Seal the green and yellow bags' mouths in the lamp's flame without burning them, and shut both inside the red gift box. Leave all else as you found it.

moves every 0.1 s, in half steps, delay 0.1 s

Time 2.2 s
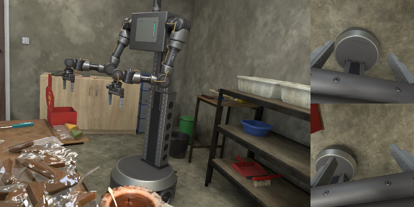C511 R342585715500600500427500568110e414537742 L445592648500600500427500568110e521541662

hold
R504494494498496504500
R509486485497492508500
R518474475493486516500
R526464464492480525500
R531456456488476529500
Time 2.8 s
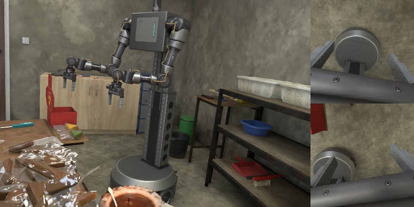C511 R344582712493600497423496563110e418538743 L445592648500600500427500568110e521541662

R531454452488474531500
R531454454488474531500
R531454452488474531500
R533452452486474531500
R533452450486474531500
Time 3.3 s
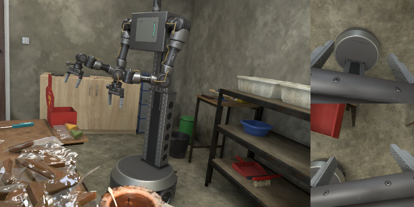C511 R351570700469594483414480547110e432541746 L445592648500600500427500568110e521541662

R533452452486474531500
R533452452488472531500
R533450452488472531500
R533448450488474531500
R533448448486474531500
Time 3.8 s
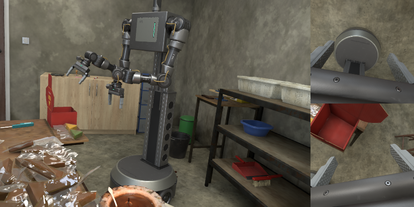C511 R359558689452580465413461530110e440543754 L445592648500600500427500568110e521541662

R535448448486472531500
R539450449486472529500e403466585
R541452449486472529500e431474547
R543452449488472529500e469488518
R543452447488470527496
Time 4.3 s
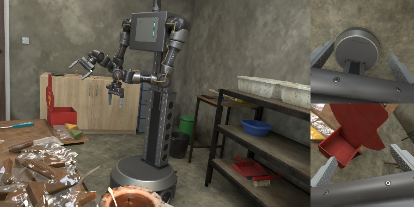C511 R368546676444562445420442516110e421537776 L445592648500600500427500568110e521541662

R541450447488468525500
R539454447487464521492
R538458445489460517500
R536464445493460511495
R538470445494458506500
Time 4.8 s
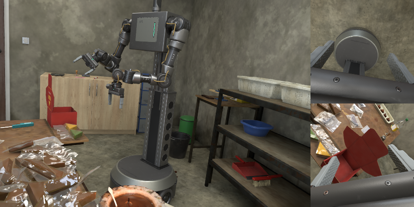C511 R378535663453546425430429500097e413534778 L445592648500600500427500568110e521541662

R537476449496456500494
R533482456498456496500
R529484460501456492494
R528488462503456492500
R526488462503456490495
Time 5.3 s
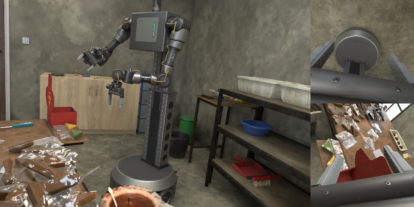C511 R387529651486544411434429475085e384517774 L445592648500600500427500568110e521541662

R526490462503458490500
R526488464505458490494
R526488464505458490500
R526486464503458490494
R526488464503458490500
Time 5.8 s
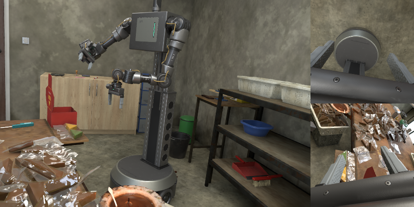C511 R392526643517547413440435453068e375509765 L445592648500600500427500568110e521541662

R528486466503458490495
R526484466503458492500
R528486468501458492494
R524486468501458492500
R524488470503460492500
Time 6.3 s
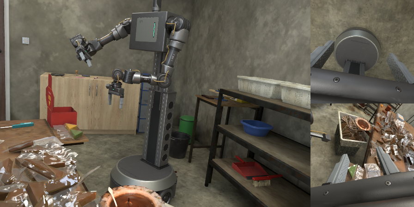C511 R399523634550545426456440433057e369502748 L445592648500600500427500568110e521541662

R520488473503466492500
R517490479502474494500
R509494489500484496500
R504498498500494500497
R502500502500500500497
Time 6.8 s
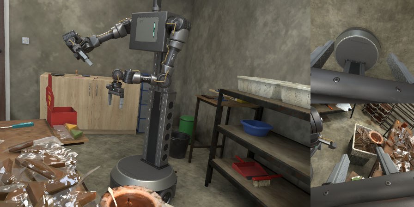C511 R403521629567543440469443424057e367495732 L445592648500600500427500568110e521541662

hold
R500500500500500500500
hold
hold
hold
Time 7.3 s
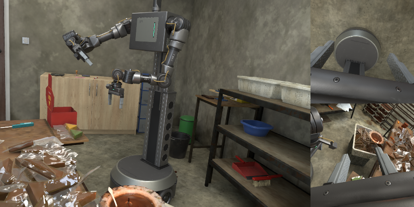C511 R403521629567543440469443424054e367495732 L445592648500600500427500568110e521541662

R500498500
hold
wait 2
B500500501
B500500506
B500500515
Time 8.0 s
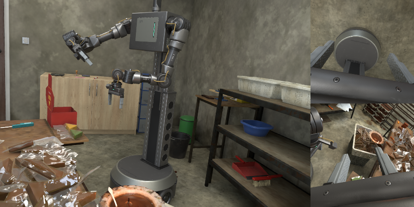C511 R403521629567543440469443424054e367495732 L445592648500600500427500568110e521541662

B500500527
L502500498 B500500538
R504500496 B500500547
B500500556
L502500500 B500500563
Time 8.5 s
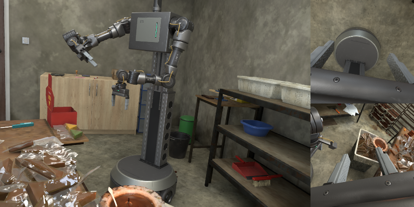C511 R415521617574543449479443421054e367495717 L455592641500600500419500559110e528541664

R502500500 L502500500 B500500569
B500500575
B500500578
L502500500 B500500581
R502500500 B500500581
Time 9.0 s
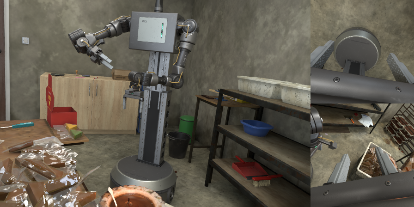C511 R447521597585543471501443418054e373495681 L479592630500600500406500535110e542541672

B500500583
B500500580
B500500577
B500500573
B500500566
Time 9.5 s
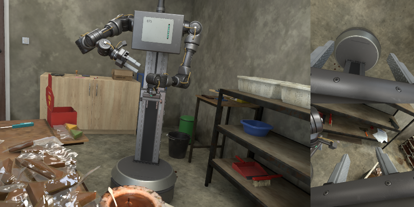C511 R490521584590543499527443422054e396495638 L510592627500600500400500504110e558541687

B500500558
B500500551
R498498500 B500500543
L498498500 B500500534
R498498500 B500500522
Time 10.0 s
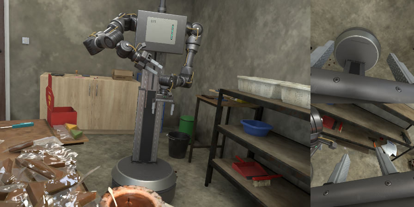C511 R513521584589543514539443428054e410495622 L526592629500600500401500487110e563541696

R496500500 B500500511
R494500500 L496500500 B504500503
B514500500
B528500499
B541500499
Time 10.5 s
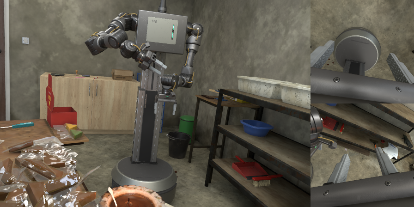C511 R517520582589543516541443429054e415495616 L528591627500600499401500484110e564541696

B551500500
B559500500
B563500500
B563500500
B561500500
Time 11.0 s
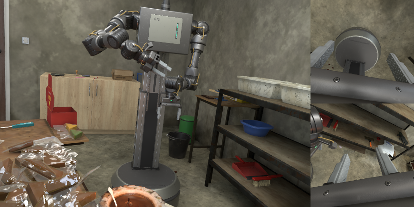C511 R522521552589543517541443429054e419495590 L533592597500600500401500484110e568541669

B555500500
B546500500
B535500500
B521500500
hold
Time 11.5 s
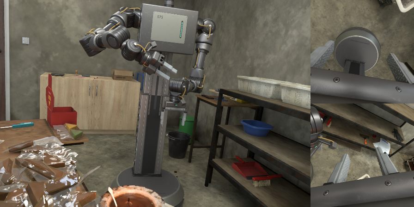C511 R526522526589543517541443429054e423495563 L537592572500600501401500484110e573541643

B501500496
B499500491
B500500484
B500500479
R498502496 B500500473
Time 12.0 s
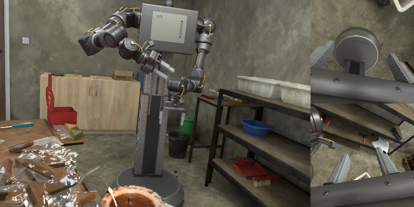C511 R522521527589544514539443428054e421495564 L534592571500600500401500487110e572541639

B500500467
B500500461
B500500457
R498500500 B500500452
B500500447
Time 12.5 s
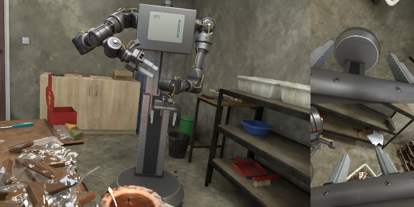C511 R503521527590543502529443423054e409495576 L521592570500600500400500501110e569541633

L498500498 B500500443
B500500439
B500500433
B500500430
B500500427
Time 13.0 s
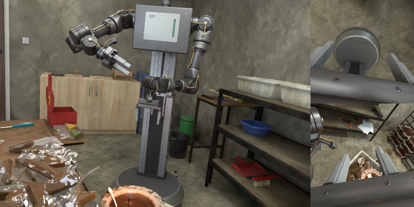C511 R469521534588543479509443418054e389495607 L497592571500600500403500525110e558541619

B500500423
B500500421
L500500502 B500500418
R500498502 B500500416
B500500414
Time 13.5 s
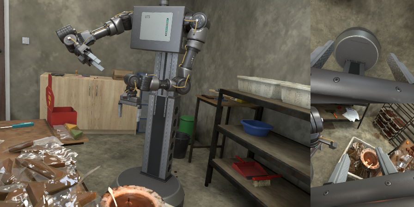C511 R436521551579543457487443419054e379495638 L473592579500600500413500550110e546541611

B500500412
R500500500 B500500411
B500500412
B500500412
B500500410
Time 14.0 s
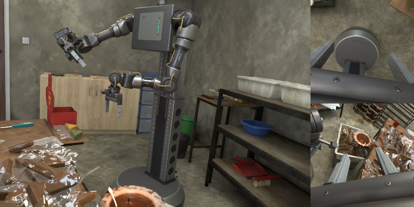C511 R404521582562543434462443427054e377495682 L448592597500600500433500575110e527541604

B500500413
B500500412
B500500415
B500500415
B500500418
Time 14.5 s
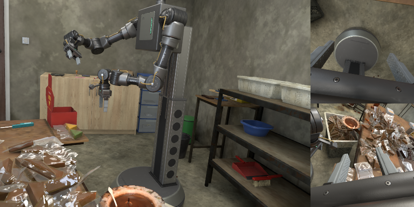C511 R382521625535543417440443444054e393495733 L428592624500600500463500593110e503541604

B500500420
B500500423
B500500427
B500500430
B500500433
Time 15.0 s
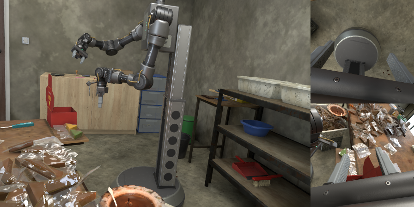C511 R376521660514543411427443461054e412495759 L420592647500600500487500599110e490541608

B500500439
B500500444
B500500447
B500500451
R500500498 B500500457
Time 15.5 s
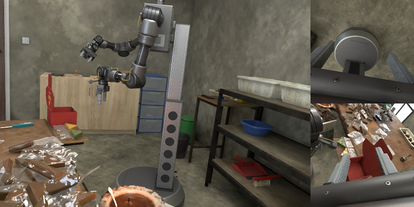C511 R378521690494543410421443478054e435495779 L419592668500600500509500600110e478541616

B500500463
L500500498 B500500468
B500500473
B500500479
R500500498 B500500485
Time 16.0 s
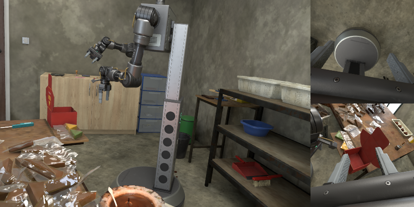C511 R382521707483543411419443487054e450495789 L420592680500600500521500598110e471541621

R500500496 L500500498 B500500491
hold
hold
hold
hold
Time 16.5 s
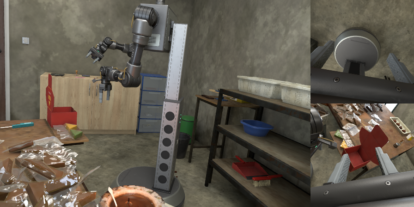C511 R383521709481543412418443489054e454495791 L420592682500600500523500597110e470541622

hold
L497486486504496506500
L492470468509492509500
L486454445515488517500
L481442429519486521500
L478440413519484521500
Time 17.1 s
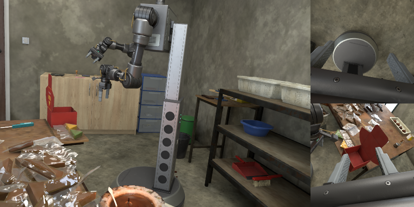C511 R383521709481543412418443489054e454495791 L418586675492599507518495598110e476543612

L475446403515484519500
L475462393511486513500
L474476387507488510500
L478494383502490502500
L480506383496492498500
